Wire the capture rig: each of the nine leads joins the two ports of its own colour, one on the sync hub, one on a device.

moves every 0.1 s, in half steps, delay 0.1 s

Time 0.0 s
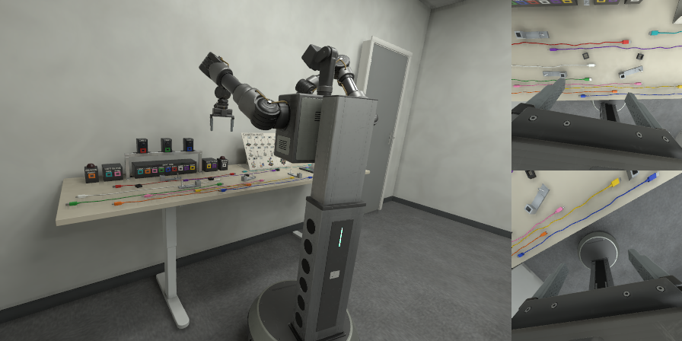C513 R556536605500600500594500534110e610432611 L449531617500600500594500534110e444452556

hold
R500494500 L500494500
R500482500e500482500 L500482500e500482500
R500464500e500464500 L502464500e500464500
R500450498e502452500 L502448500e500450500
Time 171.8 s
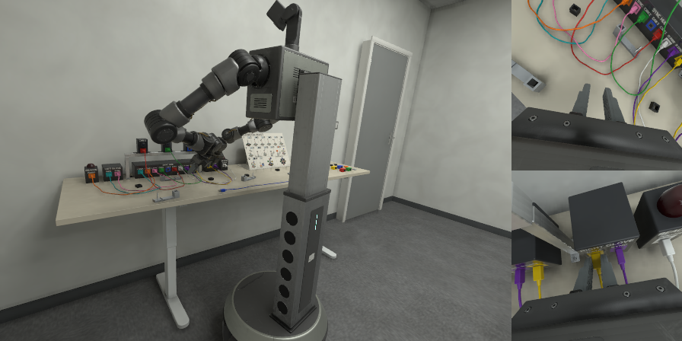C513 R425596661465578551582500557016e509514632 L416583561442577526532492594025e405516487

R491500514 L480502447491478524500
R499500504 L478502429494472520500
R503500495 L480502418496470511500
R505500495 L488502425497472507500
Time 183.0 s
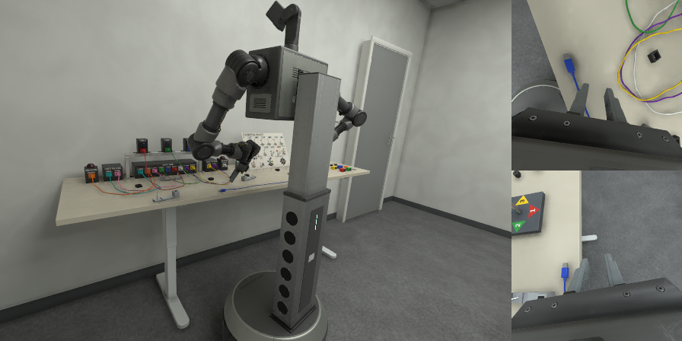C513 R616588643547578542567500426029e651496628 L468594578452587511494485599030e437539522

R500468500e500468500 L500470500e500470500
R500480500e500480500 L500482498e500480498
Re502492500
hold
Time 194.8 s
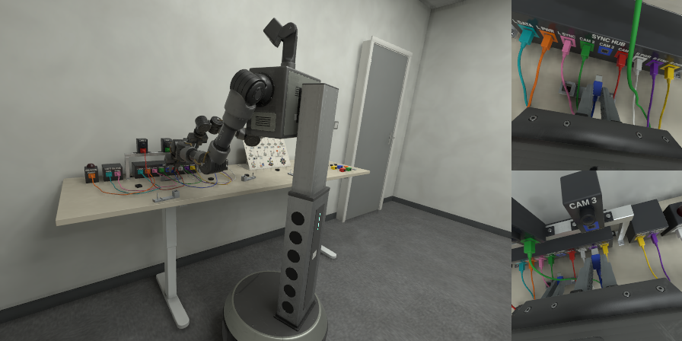C513 R404565629464578552582500557015e495538624 L378594605464578551582500557015e451560521

L500498500
hold
R502502500
hold
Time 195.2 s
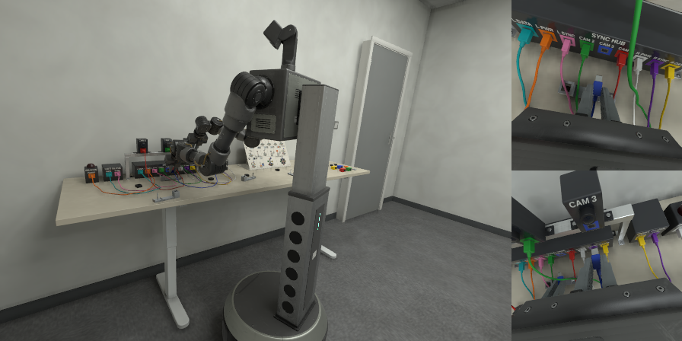C513 R404564629464578552582500557015e495538624 L378594605464578551582500557015e451561521

hold
L490502519500502500500
L478502538
L470504550502502502500
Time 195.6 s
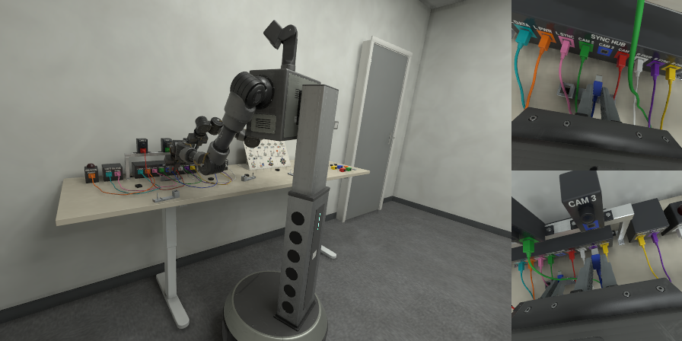C513 R404564629464578552582500557015e495538624 L376594609464578552582500557015e448558524

R497502505 L471510547
R490502519498502500500 L477512536
R481500533 L484510522
R474500542498502500500 L490506512
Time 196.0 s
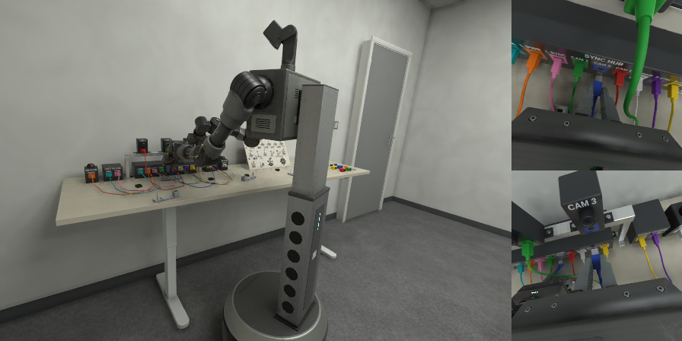C513 R402565633465578552583500556015e494536625 L371597616464577552583500556015e443552530

R474500540498500500500 L494502511
R479500533 L493500514
R483498526 L489500517
R487498523 L488498519
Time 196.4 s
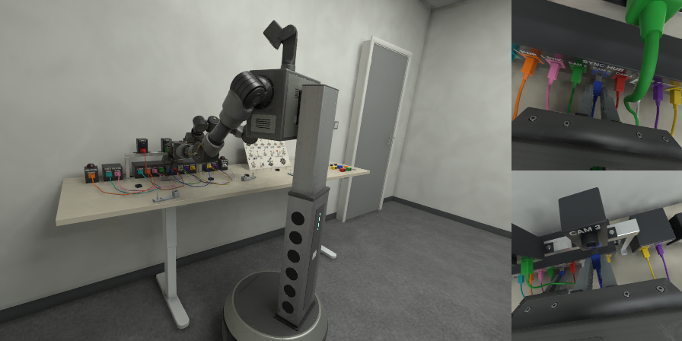C513 R397565640465579551583501556015e491532627 L369597619464577552583500556015e441549532

R486498521 L486498521
R485502524 L483500524
R485502524 L483500524
R485502524 L483500524502500502500
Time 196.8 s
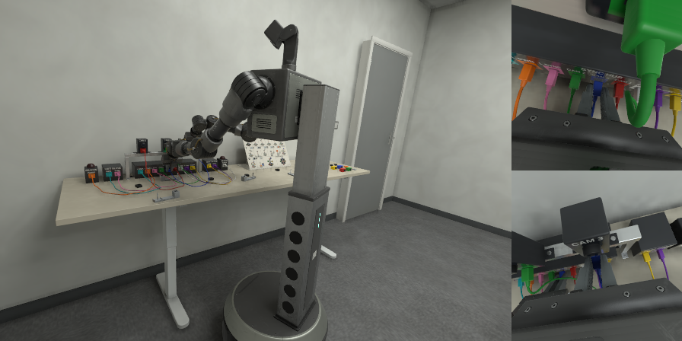C513 R396565642465579550583500556015e490529627 L368597621465578551583500556015e438544536

R490502519 L486500521
R499502506 L495500507
R505502495 L503500497
R507502494 L505500495
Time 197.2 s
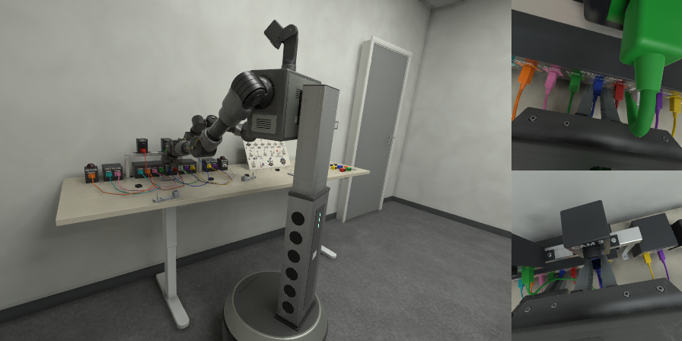C513 R396565642465579550583501556015e490530627 L368597621465578552583500556015e439545535

R507502494
L503500497
hold
hold
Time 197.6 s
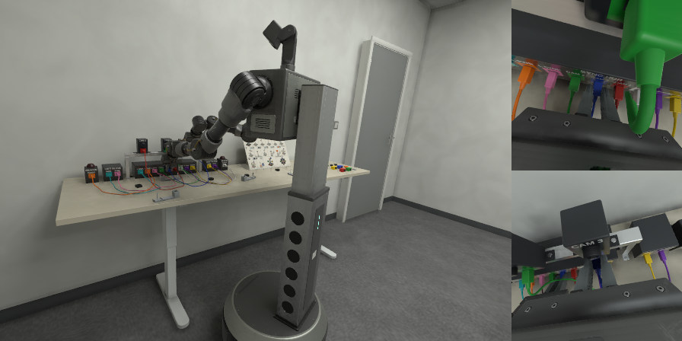C513 R396565642464578551583501556015e491531628 L368597621464578552583500556015e439546535

R505502495500500498514 L503500497502500500514
hold
hold
hold
